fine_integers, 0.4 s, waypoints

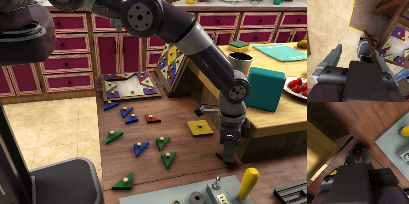R 544 -513 28, 12 -13 -98, -71 -71 0, 26. L 450 282 197, 1 0 -100, 0 -100 0, 94. Base. Camera 132 -820 502, 37 74 -55, 91 -42 5
54421,-51278,2799,28290,-11677,2465,2605,44970,28182,19653,31402,-11,168,9400,0,0,0

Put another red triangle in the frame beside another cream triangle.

54455,-51285,2759,28292,-11678,2461,5,44974,28191,19647,31387,-11,153,9400,-22,1,2
